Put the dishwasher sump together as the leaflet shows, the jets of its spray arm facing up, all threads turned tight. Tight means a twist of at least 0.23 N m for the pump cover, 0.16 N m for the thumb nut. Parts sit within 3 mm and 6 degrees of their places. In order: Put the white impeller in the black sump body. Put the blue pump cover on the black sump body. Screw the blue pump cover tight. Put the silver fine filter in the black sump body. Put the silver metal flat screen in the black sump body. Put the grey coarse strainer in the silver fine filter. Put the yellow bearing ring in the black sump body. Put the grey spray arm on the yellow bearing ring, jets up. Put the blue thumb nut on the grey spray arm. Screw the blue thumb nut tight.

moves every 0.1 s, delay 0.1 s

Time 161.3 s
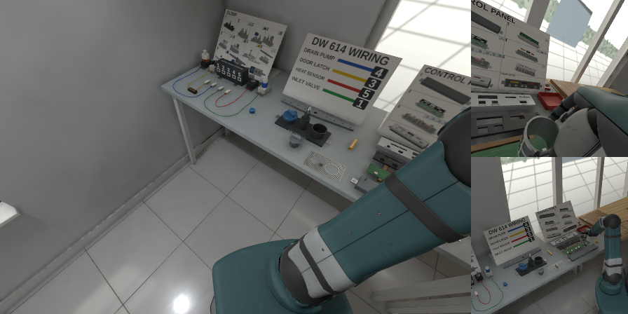C551 R657630340517592536597479509032t515514624i515579626m507544563e560531288

R461500546500487500500
R460499547501488501500
R460500547501487501500
R460500547500487501500
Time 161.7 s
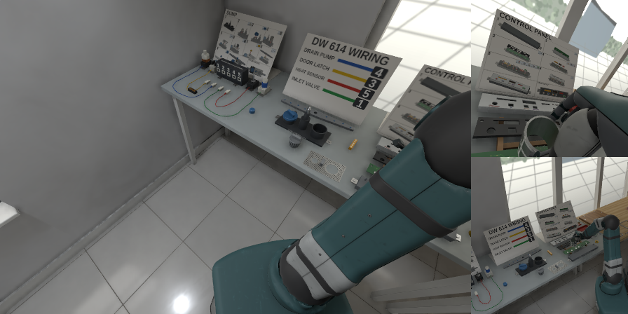C551 R641630358510592538594479526033t515514624i515579626m507545562e556530290

R460500547500487501500
R460499547501487501500
R460500547501487500500
R460500547500487500500
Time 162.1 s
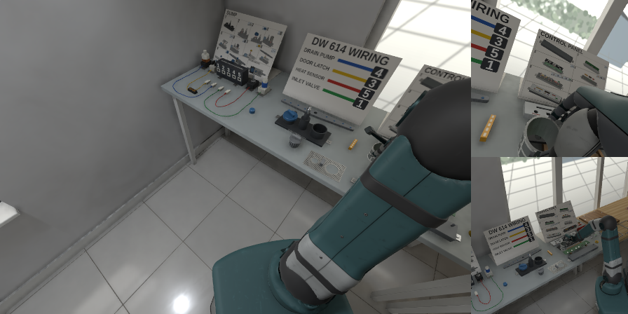C551 R623630378503592539587479544033t515514624i515579626m507545562e554531294

R460500547500488501500
R461499548499489503500
R462500549497490506500
R464499550495492508500
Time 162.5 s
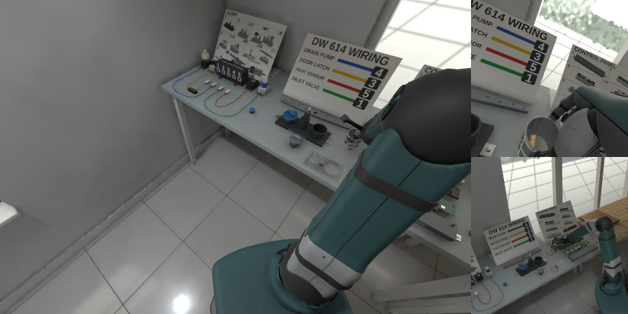C551 R609630394495592538580481557033t515514624i515579626m507545562e553532301

R466499549494493509500
R469500546493495509500
R475506536495496507500
R482511525497498504500
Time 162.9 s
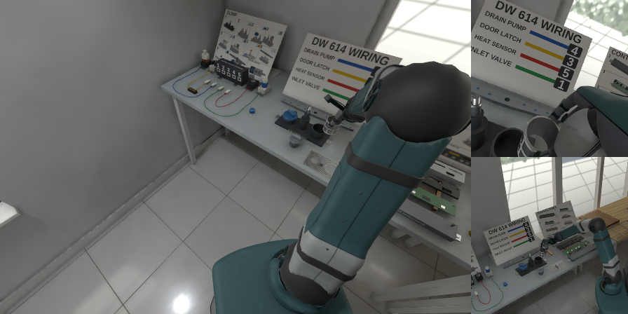C551 R595631414480594527576498565033t515514624i515579626m507545562e554536311

R490509513499499502500
hold
hold
hold
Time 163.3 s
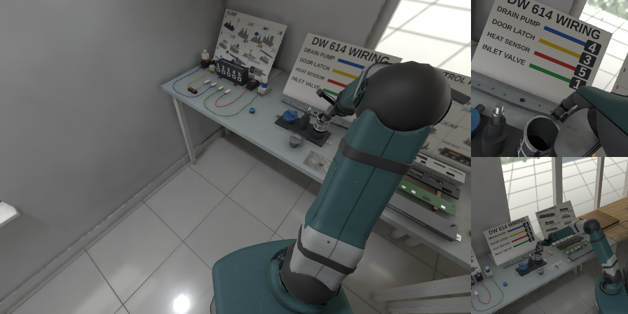C551 R593634417478594526575500566033t515514624i515579626m507545562e554538314

R500507500
R501515499
R501521499
R500521500
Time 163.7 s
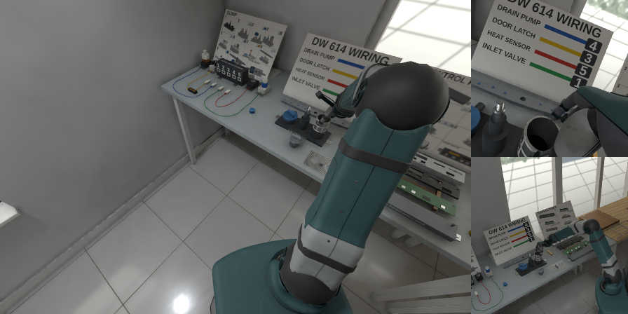C551 R593637417478594526575499566033t515514624i515579626m507545562e555539316

R500518500
R500514500t500513498i501487498
Rt500504500i501496500
R500502500t500499500i500501500
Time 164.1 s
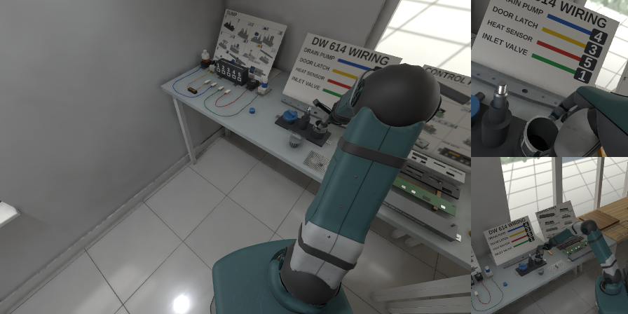C551 R593644417478594526575499566033t515514624i515579626m507545562e557541319

Rt500497500i500503500
Rt500495500i500505500
Rt500493500i500507500m500499505
Rt500495500i500504500m500498507
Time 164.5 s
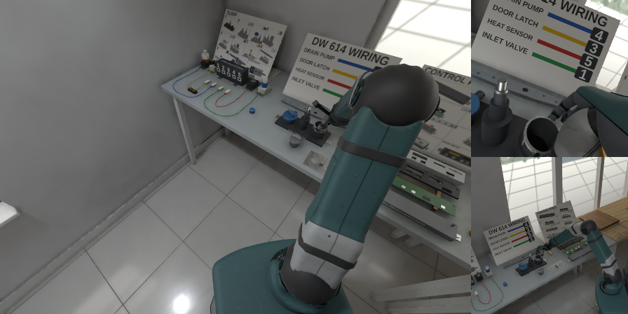C551 R593645417478594526575499566039t515510625i515583626m507545562e557541319

Rt500498500m499499509
hold
Rm500500505
Rm500500503
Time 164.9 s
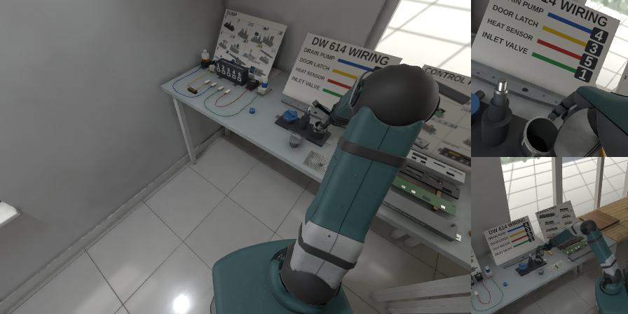C551 R593644417478594526575499566043t515507625i515586626m506543572e557541319

hold
hold
R499486495500499499500t500511500i500490500
R498475488500497496500t500503500i500497500
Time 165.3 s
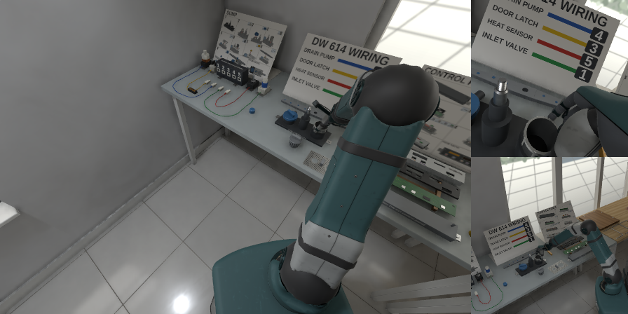C551 R593641416479594526575499567036t515511625i515582626m506543574e556540318

R496477475502494492500t500502500i500498500
R494490465504492488500t500502500i500496500
R493498458506492486500i500496500
R492500455505493486500i500495500
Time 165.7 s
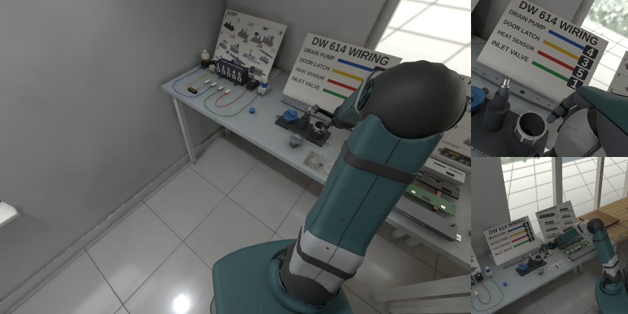C551 R591637404490595530567484573033t515513625i515579626m506543574e551534306

R492504454499495491500t500504500
R493508455492498497500t500504499i500494499m500500499
R495516460487499502500t500503500i500499500m500501500
R497523467484499504500t500501500
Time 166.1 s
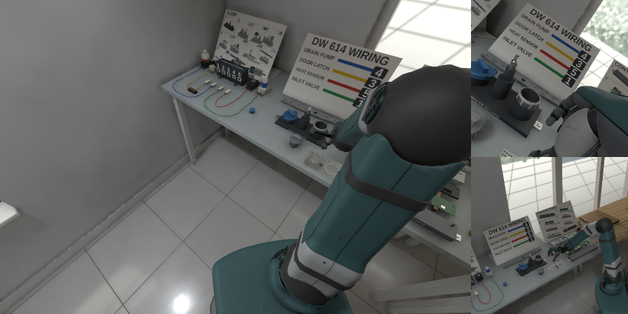C551 R588642384495598520562488577027t515518624i515575625m506544574e547530296

R498527479485498503500i500502500m500500501
R500526489489497502500
R500517495494498501500
hold
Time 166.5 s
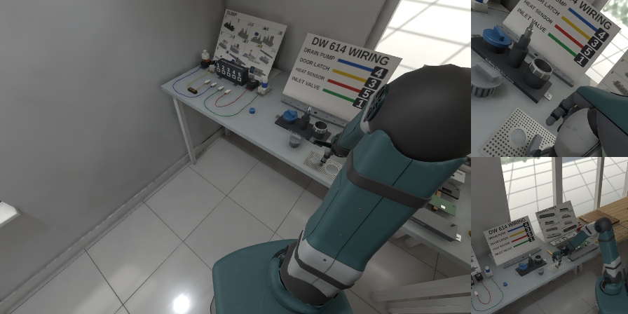C551 R587650379492599507560500580028t515517625i515576625m506544575e550531299

hold
hold
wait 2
R501507500t500505500i500495500
R501514500
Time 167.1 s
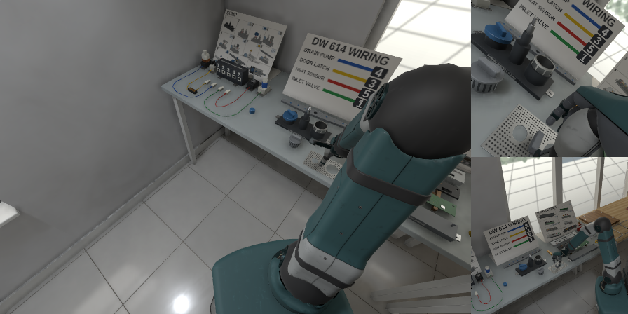C551 R588651379492599506560500580026t515518625i515575625m506544575e551532300

R501516500t500505500
R500512500t500505500i500495500
R500506500t500504500
Rt500505500i500495500
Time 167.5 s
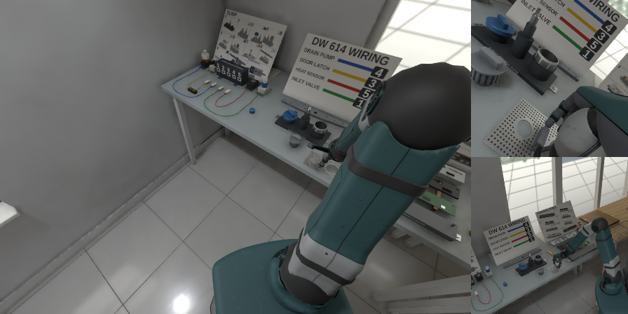C551 R588656378492599506560500580018t515524625i515570625m506543574e553533304

R500500500t500505500i500495500
Rt500501500i500499500
Rt500505499i500495499m500500499
Rt500510497i501490497m500500497
R500498500t501513496i502487496
R500485500501499499500m500500497
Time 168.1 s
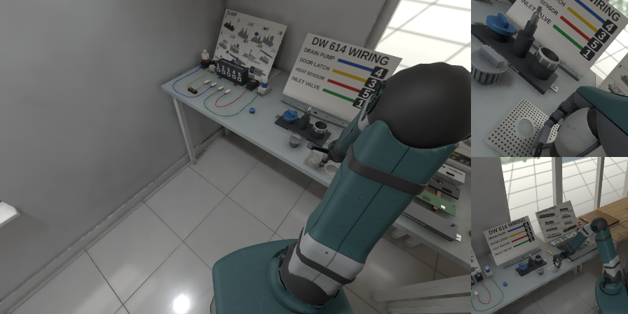C551 R588656378492599506560500580014t515527624i515567625m506544573e552533304

R500470502503499497500t501514497i502487497m500500497
R498456506507497495500m500500497
R497450513511496492500m500500497
R496450522514495491500
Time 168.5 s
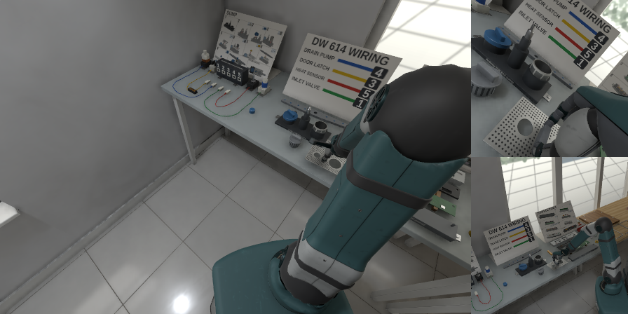C551 R588643380497599513557491581013t515527624i516567625m506544569e546529293

R495454530513494491500m500500497
R496461539508494495500
R497468546502495499500m500500497
R498476552495496504500
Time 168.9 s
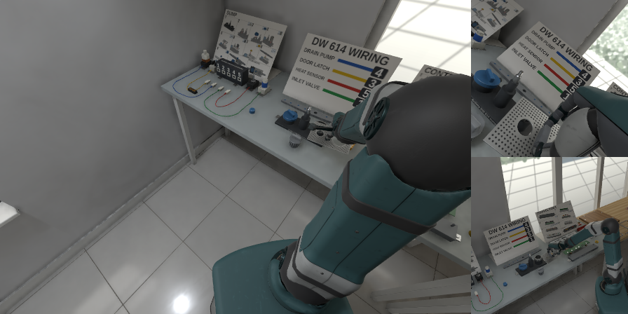C551 R587625394505596527549474583013t515527625i516567625m506544566e544529292

R498482556490496506500m500501498
R498489556487497507500
R497496553487498507500
R498503542491499505500
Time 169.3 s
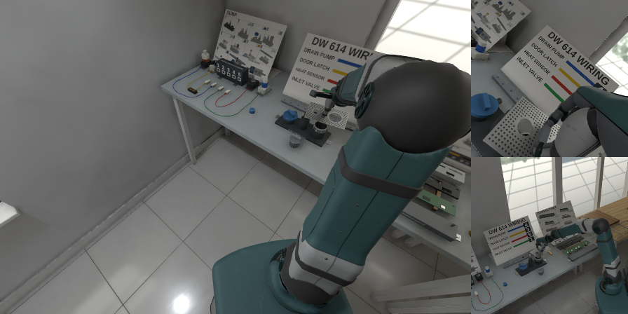C551 R586619416495599512546492588014t515527625i516567625m506545564e550535310

R498507530495499503500
R499505515
R500501505500500500500
R500499500
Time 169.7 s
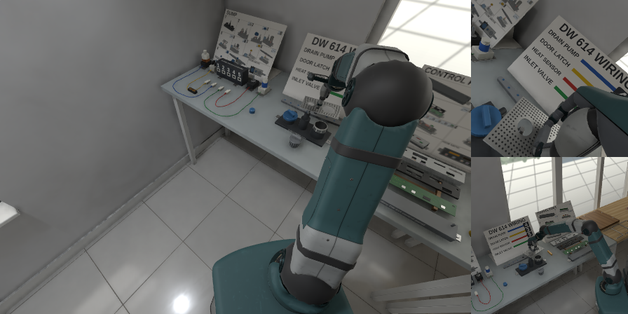C551 R585621426491599504546500589014t515527625i516567626m506545564e552539318

hold
R500502500
R500510500
R500519501
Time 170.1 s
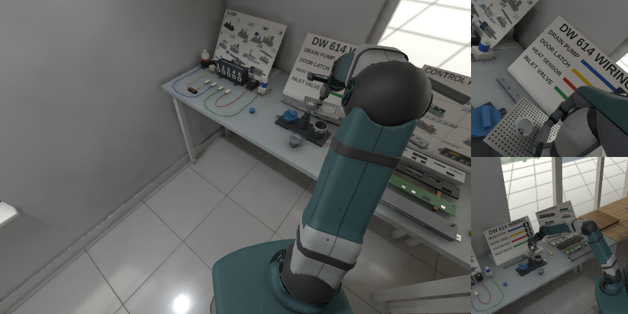C551 R585621426491599505546500589014t515527625i516567626m506545564e552540318

R500525501
R500528500
R500527499
R500525499
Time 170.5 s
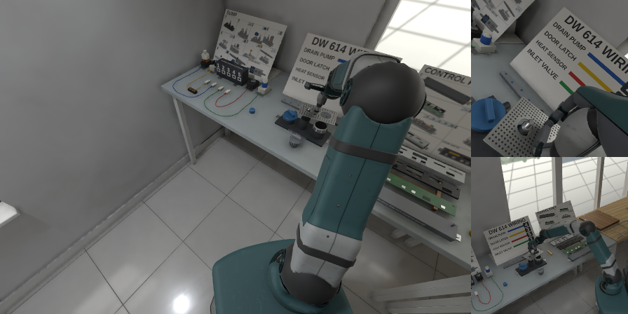C551 R585632426491599505546500589014t515527625i516567626m506545564e553542322

R500520500
R501514500500501501500
R500508498502505503500
R500502497504509506500
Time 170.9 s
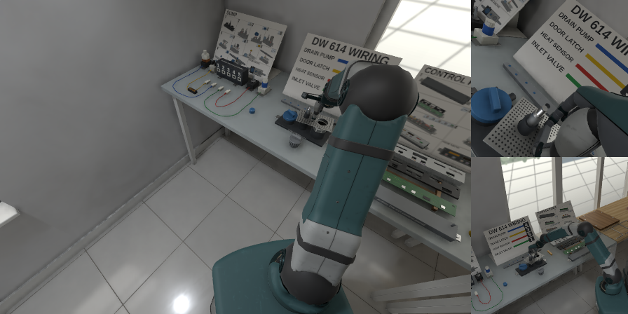C551 R585640426490599505547500588014t515527625i516567625m506545564e554544324

R500501496504511507500
R500501496505512508500t502513496m500500499
R500501495505512508500
R500501496505511507500
